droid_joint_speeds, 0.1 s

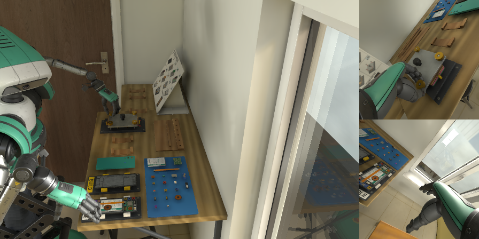R joints -4 46 60 135 71 -109 5, 322 -435 1029, 0 0 -100, 100 0 0, 96, tips 15 -12 123, 21 106 124, 4 106 125, -13 107 122, -28 104 102. L joints 59 118 -70 119 121 -35 -38, 371 446 906, 1 1 -100, -90 44 -1, 19, tips 16 -30 124, 24 -63 125, 6 -64 125, -10 -40 64, -21 -39 58. Torso joints 222. Base. Camera 507 -1190 1761, 13 87 -48, 99 -13 3

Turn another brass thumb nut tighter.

[0.00, -0.01, 0.01, 0.00, 0.00, 0.00, -0.01, 0.00, 0.000, 0.000, 0.000, 0.000, 0.000, 0.000, 0.000, 0.000, 0.000, 0.000, 0.000, 0.000, 0.000, 0.000, 0.000, 0.24, -0.18, -0.12, -0.27, 0.33, -0.48, -0.85, 0.97, 0.000, 0.000, 0.000, 0.000, 0.000, 0.000, 0.000, 0.000, 0.000, 0.000, -0.001, -0.013, 0.000, 0.000, 0.000, 0.000, 0.000, 0.000, 0.00]
